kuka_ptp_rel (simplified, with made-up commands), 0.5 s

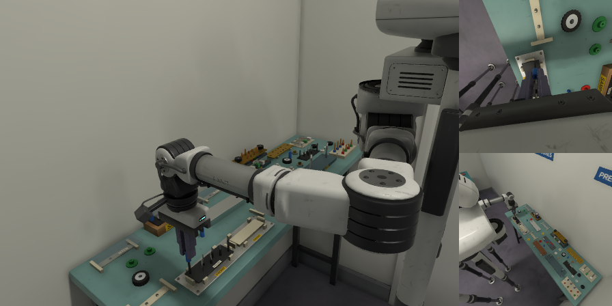R joints -108 92 91 111 88 88 87, 523 369 885, 0 0 -100, 100 0 0, 11. Torso joints 621. Base. Camera 85 733 1347, 59 -71 -39, -78 -62 -5

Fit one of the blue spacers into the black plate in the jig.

PTP_REL {A1 0.03, A2 -0.48, A3 0.77, A4 -0.02, A5 0.72, A6 -0.54, A7 0.00}
GRIP(0.0)
